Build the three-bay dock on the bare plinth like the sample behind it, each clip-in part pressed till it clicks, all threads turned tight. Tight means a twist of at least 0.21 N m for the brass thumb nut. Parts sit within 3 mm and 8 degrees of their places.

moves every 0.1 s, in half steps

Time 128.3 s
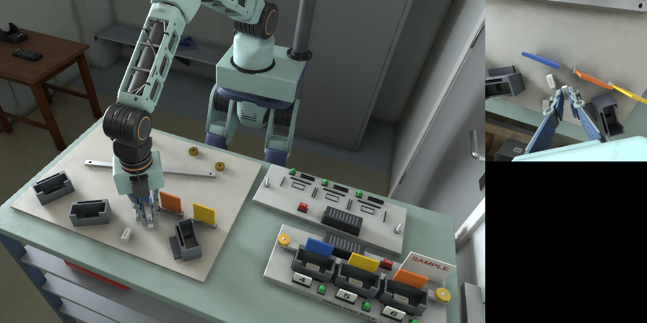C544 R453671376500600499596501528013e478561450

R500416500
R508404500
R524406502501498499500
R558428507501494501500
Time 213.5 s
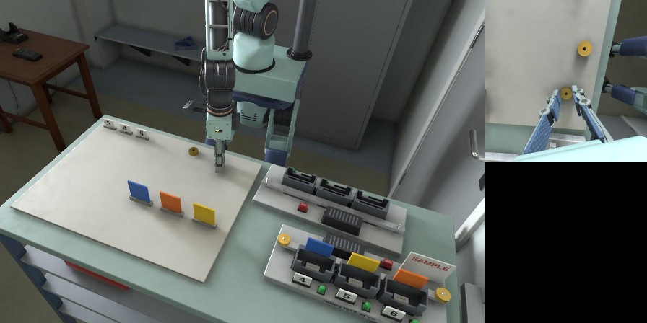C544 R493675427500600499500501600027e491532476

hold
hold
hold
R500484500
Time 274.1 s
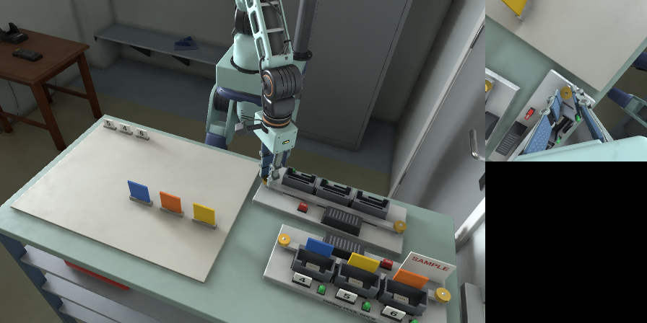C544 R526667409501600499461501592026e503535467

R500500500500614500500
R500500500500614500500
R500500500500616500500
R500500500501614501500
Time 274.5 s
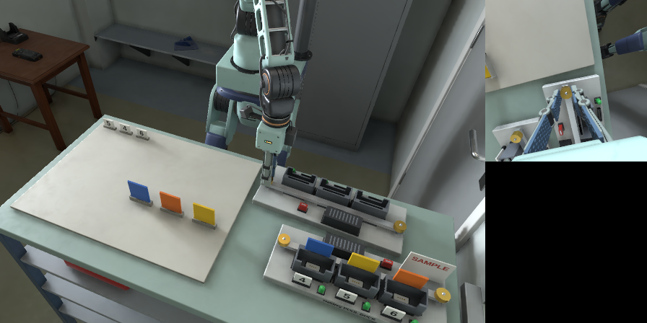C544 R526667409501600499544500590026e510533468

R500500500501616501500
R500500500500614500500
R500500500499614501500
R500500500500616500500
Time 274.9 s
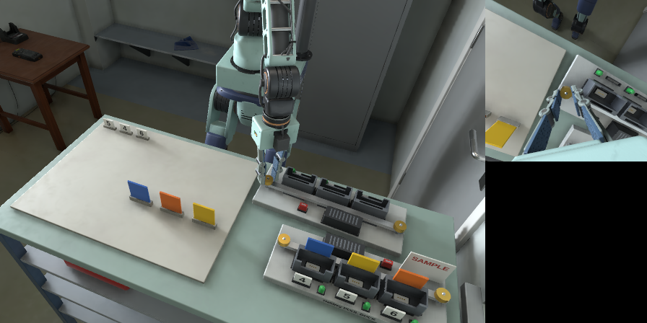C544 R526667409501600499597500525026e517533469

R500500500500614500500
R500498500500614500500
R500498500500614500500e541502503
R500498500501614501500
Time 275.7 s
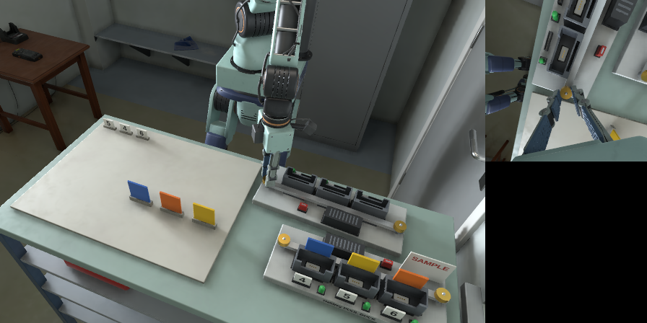C544 R526667409501600499511499401026e531533470

R500498500501614501500
R500498500500614500500
R500498500500616500500
R500498500500614500500
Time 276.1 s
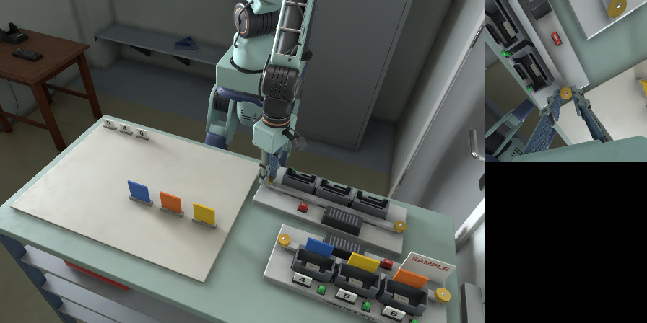C544 R526667409501600499432500427026e539535470

R500498500501612501500
R500498500501602501500
R500498500500582500500
R500498500499546501500
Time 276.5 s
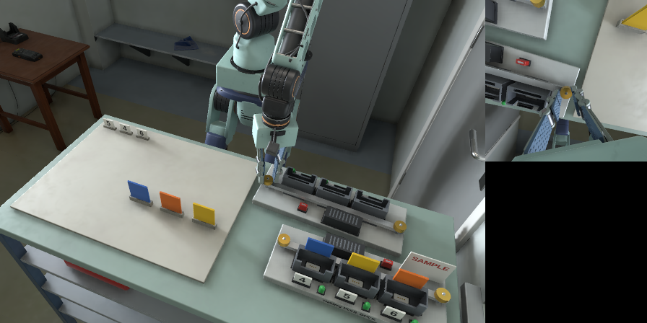C544 R526667409501600500400501492026e546538470

R500498500499518501500
hold
hold
R500498500500472500510
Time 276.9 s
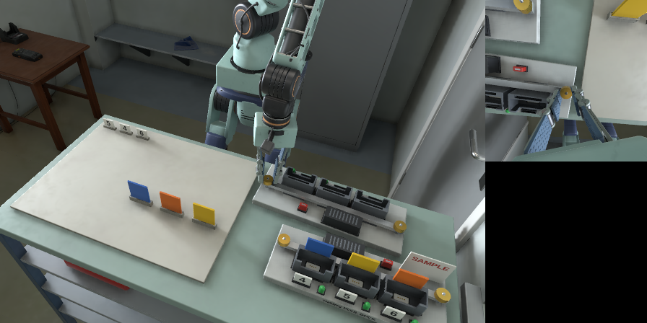C544 R526667409501600499400501500026e547538471

R500498500501442501508
R500498500500414500500
R500500500500394500500
R499500501500384500500
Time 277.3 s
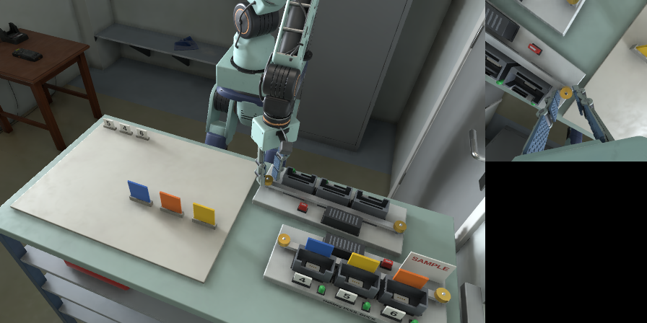C544 R526667409500600499417500444034e541536471

R500500500500382500500
R500502500500384500500
R500500500500382500500
R500500500500382500500
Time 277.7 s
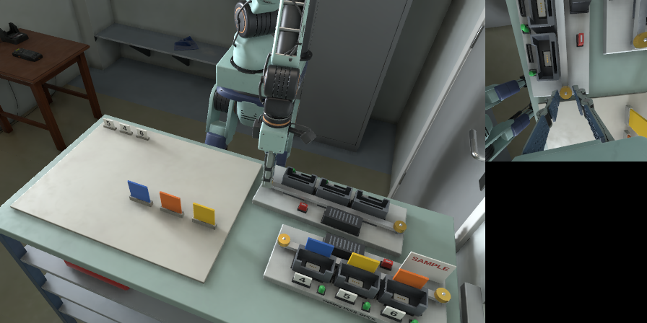C544 R526667409500600499491499400034e533534470

R501500501500384500500
R500500500500384500500
R499500501501382499500
R500500500501382499500
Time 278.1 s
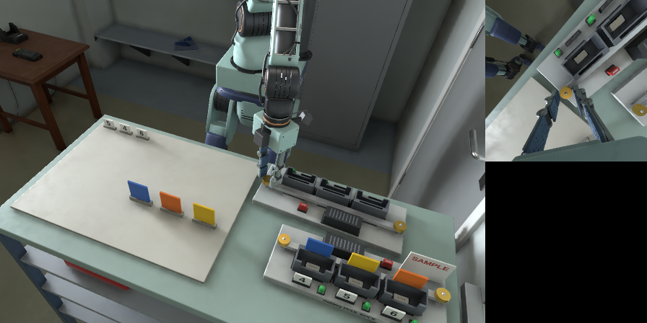C544 R526667409500600499571499429034e525533469

R500500500500384500500
R500500500500384500500
R500500500500382500500
R500500500500382500500
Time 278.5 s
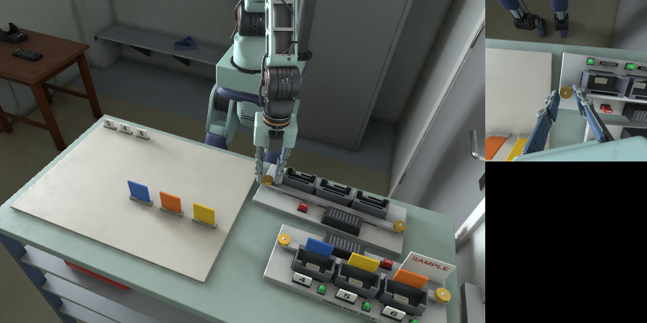C544 R526667409500600499600500509034e518533469

R500500500500384500500
R500500500500384500500
R500500500500384500500
R500502500500382500500
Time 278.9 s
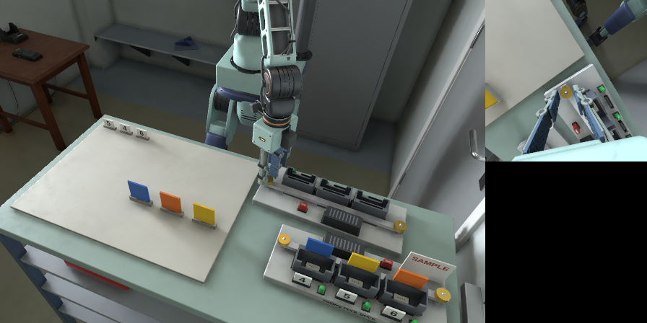C544 R526667409500600499557501582034e511533468

R500502500500382500500
R500500500500384500500
R500498500500382500500
R500500500500384500500
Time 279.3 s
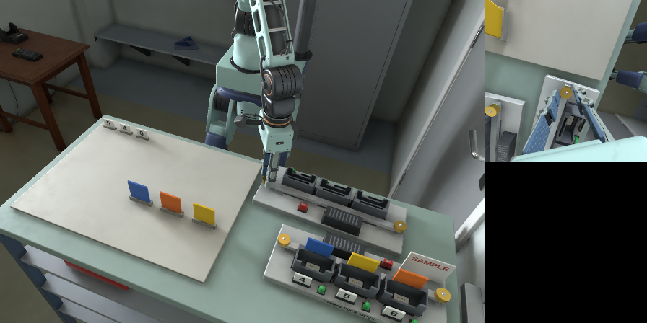C544 R526667409500600499473501596034e504534467

R500502500500388500500
R500500500500404500500e475508496
R500500500500436500486
R500500500500496500500
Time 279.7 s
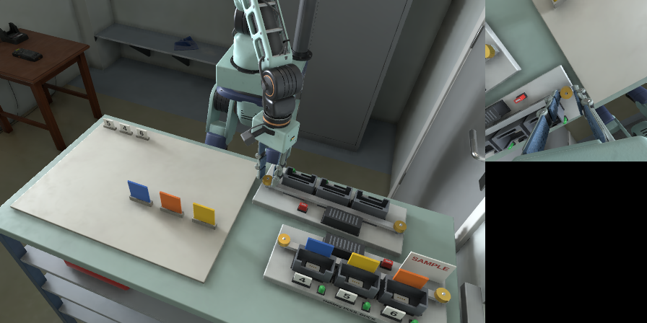C544 R526667409500600499418501557034e498536466

R500500500500554500500
R501500501500592500500
R501500501500610500500
R501500501500618500500
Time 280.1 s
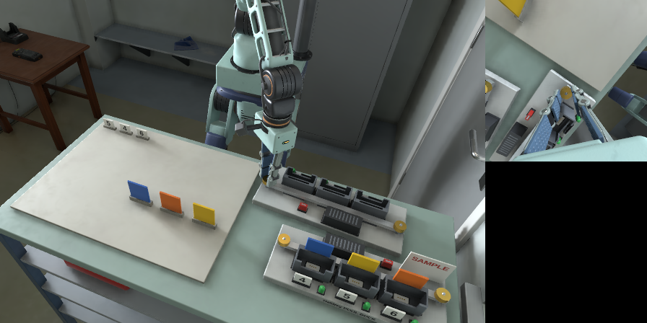C544 R526667409500600499463501593025e503535467

R500500500500618500493
R500500500500618500500
R500500500500616500500
R500500500500616500500
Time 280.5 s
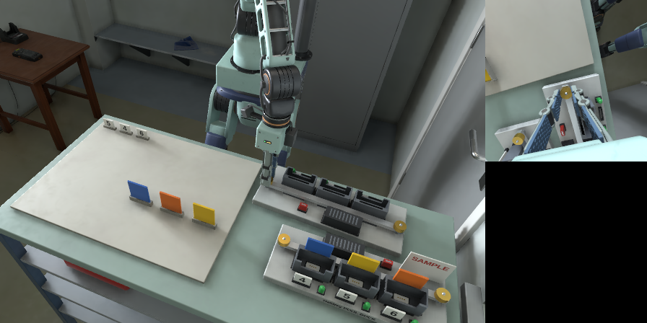C544 R526667409500600499548501588025e511533468

R500500500500618500500
R500500500500618500500
R500500500500616500500
R500500500500616500500
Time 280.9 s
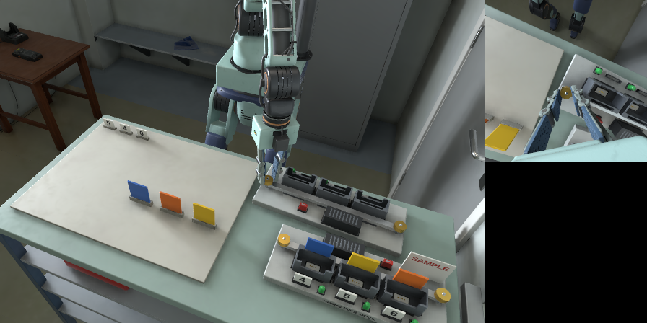C544 R526667409500600499598500520025e518533469

R500500500500612500500
R500498500500594500500
R500498500500576500500
R500498500500560500500
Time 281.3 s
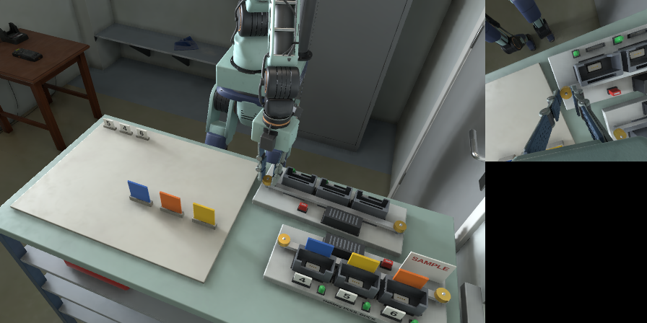C544 R526667409500600499587499451025e523533469

R499498499500550500500
R499498499500546500500
R500498500500546500500
R500498500500546500500
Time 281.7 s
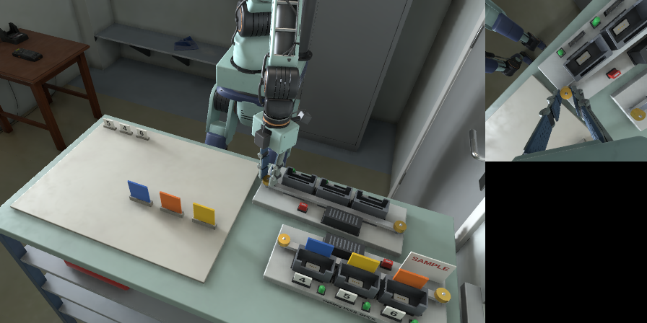C544 R526667409501600499564499423025e526533469

R500498500500546500500
R500498500500546500500
R500498500500546500500
R500498500500534500500
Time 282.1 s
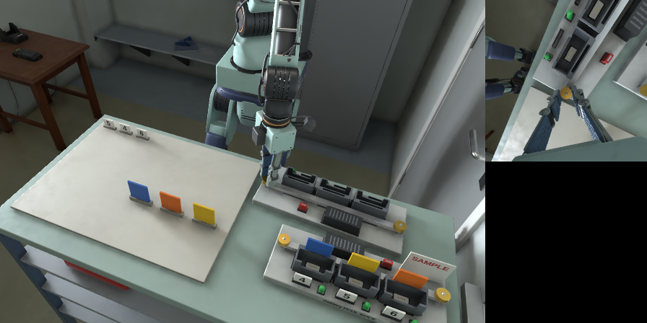C544 R526667409501600499535499406025e529533469

R500498500500522500500
R500498500500518500500
R500498500500518500500
R500498500500516500500
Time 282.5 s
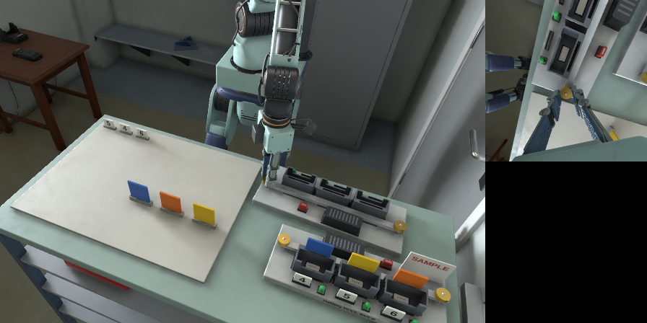C544 R526667409501600499521499402025e530533470

R500498500500516500500
R500500500500500500500
hold
hold
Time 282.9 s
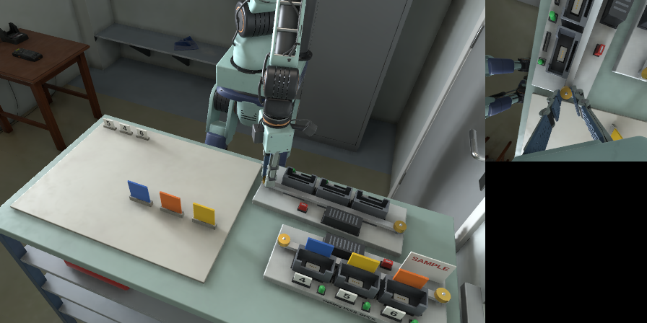C544 R526667409501600499518499402025e530533469

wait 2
R500500500500504500500
R500500500500510500500
R500500500500510500500
hold
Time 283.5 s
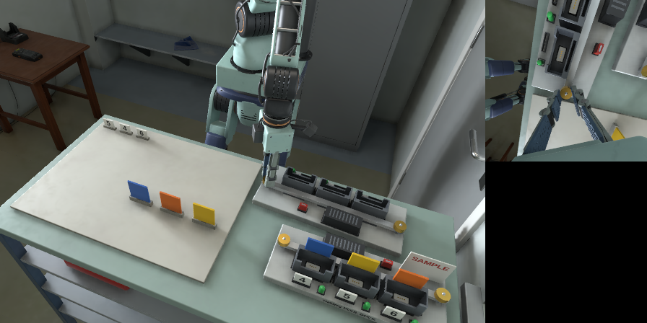C544 R526667409501600499515499401025e530533470

hold
R500500500500504500500
R500500500500504500510
R500500500500504500509
R500500500500502500500
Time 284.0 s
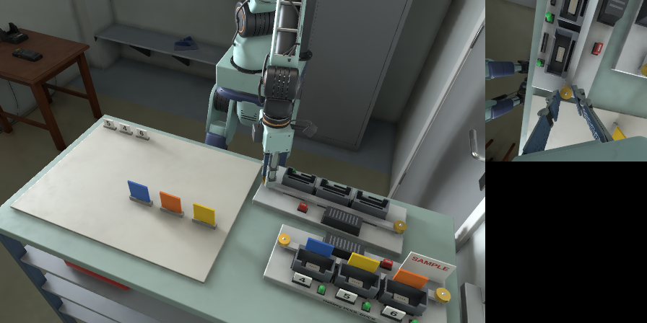C544 R526667409501600499514499401035e531533470

hold
R500498500
R500484500
R494468503
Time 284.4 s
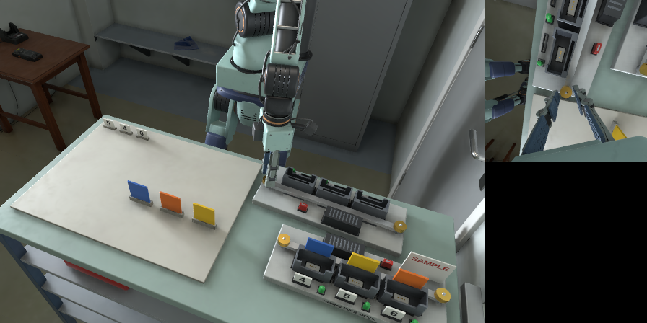C544 R526665409501600499513499401035e530533470

R471460516500502500500
R444462530500504500500
R416472539500508500500
R403486546500510500492
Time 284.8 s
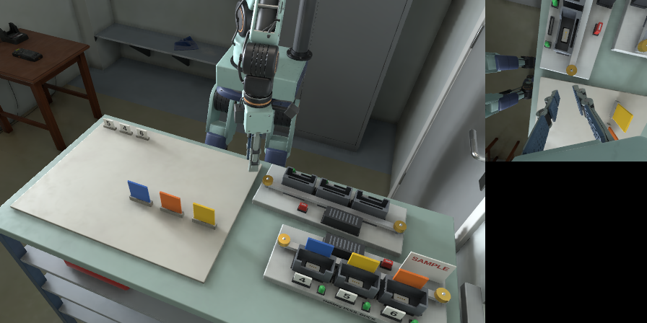C544 R512658416501600499509499400034e525528478

R402494547500512500500
R402496550501512501500
R402498550501512501500
R400500548501514501500
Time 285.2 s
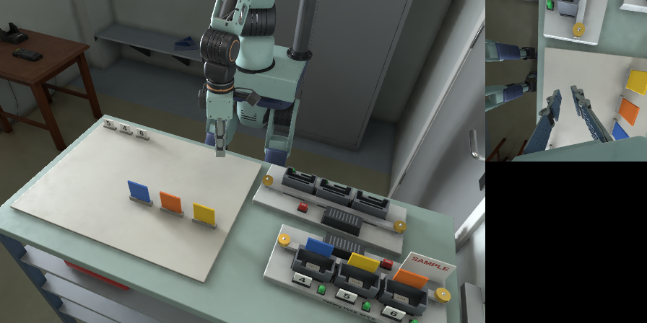C544 R491657426501600498500498400027e517525483

R399500547501516501500
R400500548501516501500
R399500550501516501500
R402500550501514501500
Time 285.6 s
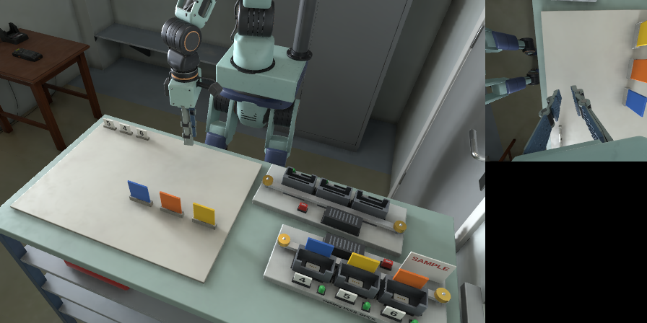C544 R469657437500600499488499401027e510525484

R400502548501516501500
R402502547500516500500
R400500548501514501500
R400500548501514501500
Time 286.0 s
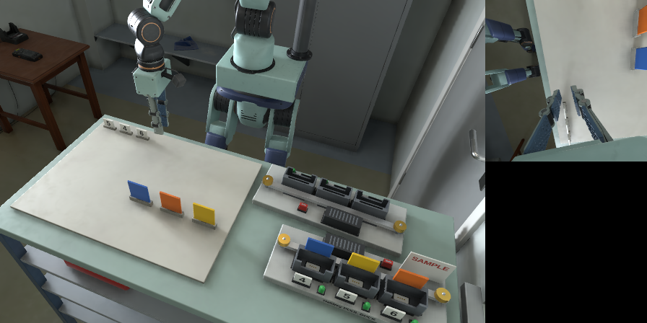C544 R447657447500600499477499403027e501526482

R400502548501514501500
R400506548501512501500
R403512546500510503500
R409518543499508501500
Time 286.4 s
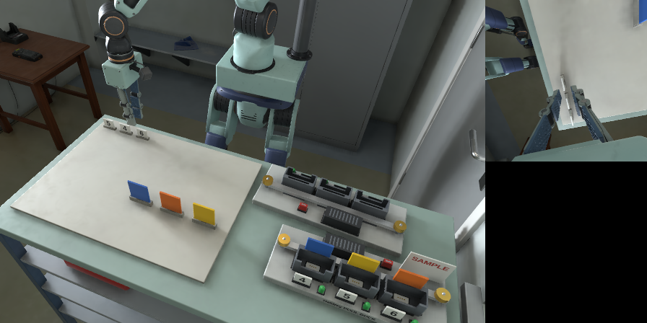C544 R426659457500600499469499405027e490531479

R429526535500506500500
R451534524501504501500
R475534512
R491528502
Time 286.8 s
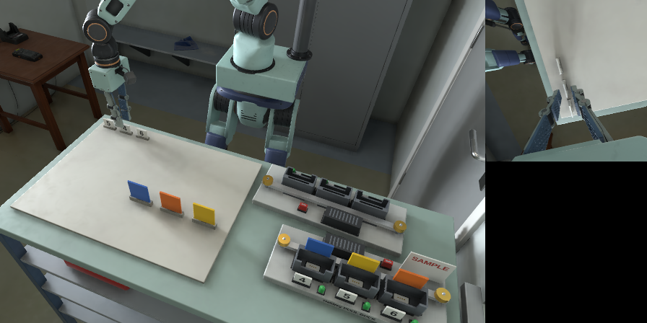C544 R416666462500600500467500406027e480536476

R500514500
hold
hold
hold
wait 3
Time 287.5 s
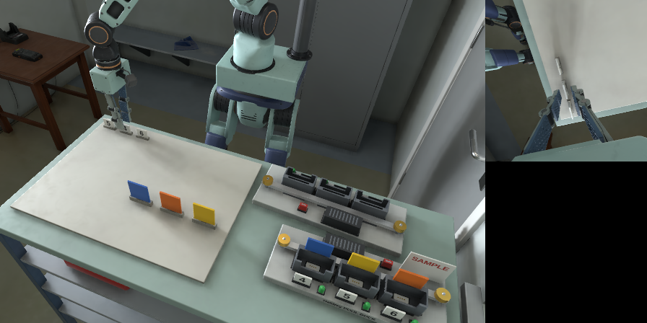C544 R416667462499600500467500406027e479537475

R500502500
hold
hold
hold
R501506501500502500500
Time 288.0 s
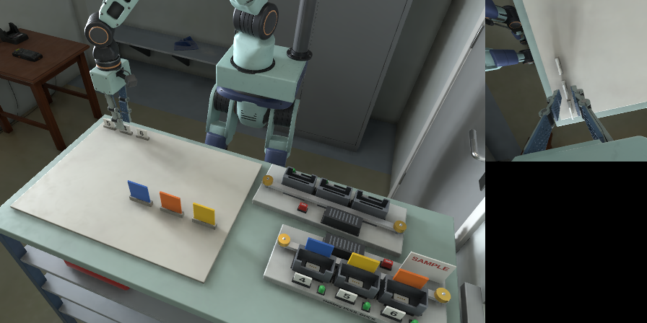C544 R416667462499600500466500406027e479537475

R504512502
R504518502500502500500
R501520501
R500518500
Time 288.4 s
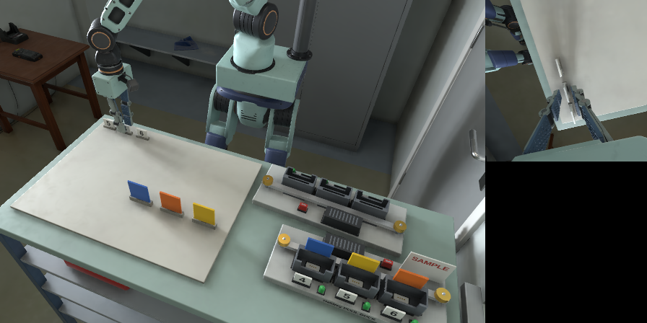C544 R417671462499600500465500406027e478538474

R499512499
hold
hold
R500500500499500501474
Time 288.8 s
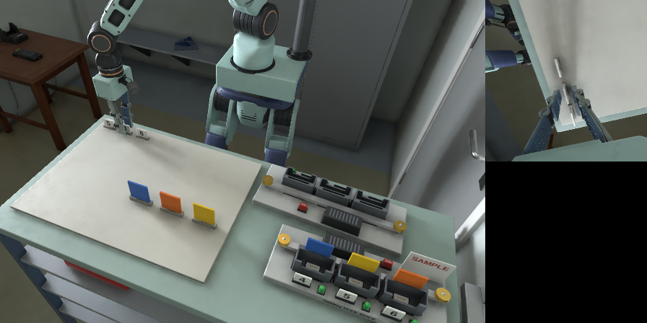C544 R417672462499600500465499406027e477539474

hold
hold
hold
hold
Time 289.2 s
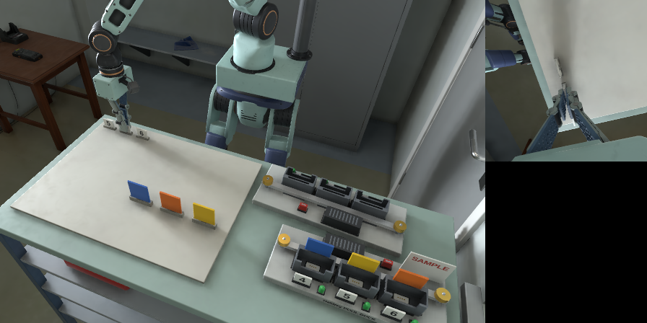C544 R417672462499600499465499406003e477539474

hold
hold
hold
R500484500
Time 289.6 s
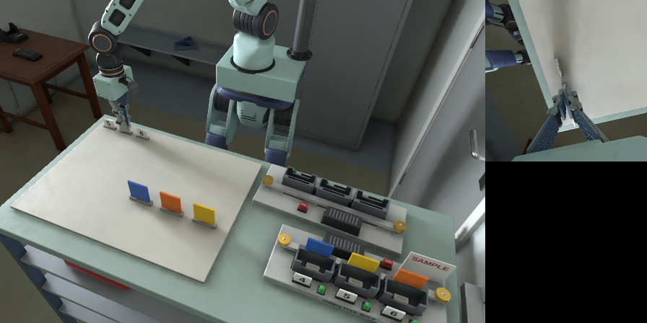C544 R417672462499600499465499406003e477539474

R501464499
R504436499
R513420496
R543430485
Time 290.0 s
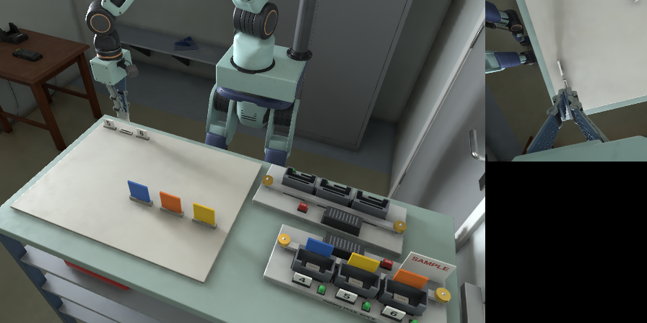C544 R419658461498600499465498406003e484533479

R578454472
R599474466501500499500
R603486465
R603496465
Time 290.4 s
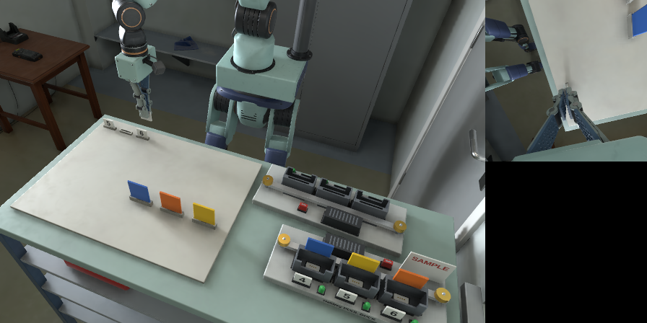C544 R440653454499600499465499406003e498526485

R605498463500502497500
R603500465
R602500463
R603500465
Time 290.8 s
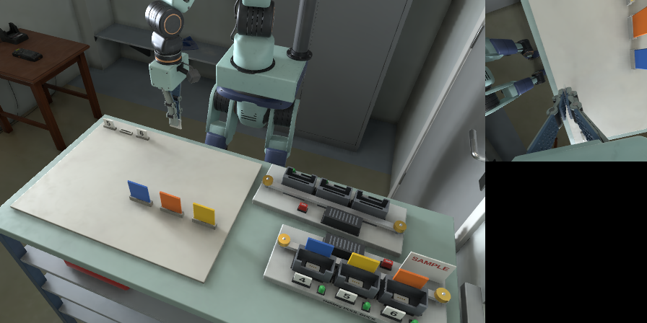C544 R463653446499600499464499407003e507522491

R603500465
R602500463
R602500463501502499500
R603500465
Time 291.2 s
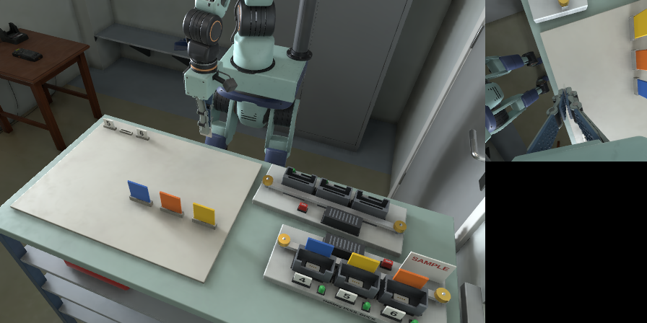C544 R485653438499600500464500407003e513521494

R603500465
R602500463
R602500463499502499500
R603500462
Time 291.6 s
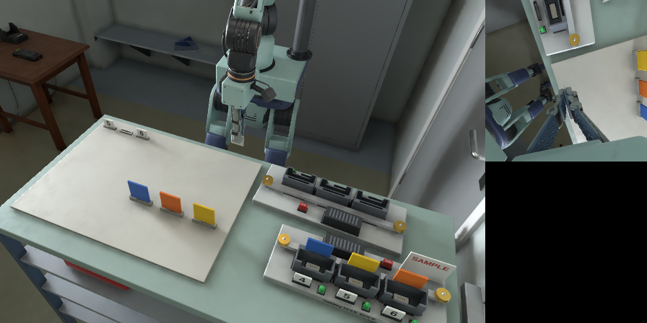C544 R508653431499600500463500407003e519522493

R603500462e537508485
R602500463e540510482
R603500465
R602500463499502499500
